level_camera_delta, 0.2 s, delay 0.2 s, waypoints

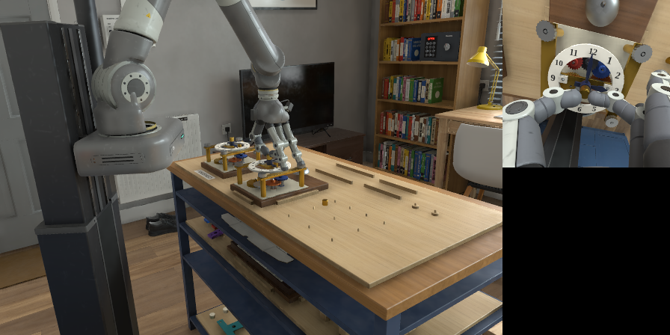R 40 329 1173, -1 100 3, 64 3 -77, 8, tips 0 -19 157, 30 102 174, 0 12 159, -30 95 176. Base. Camera 461, -1 30 95, 100 5 0

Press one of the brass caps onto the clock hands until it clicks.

R500516500500500500492t500507497i500506496m500489496r500500500 B500500500
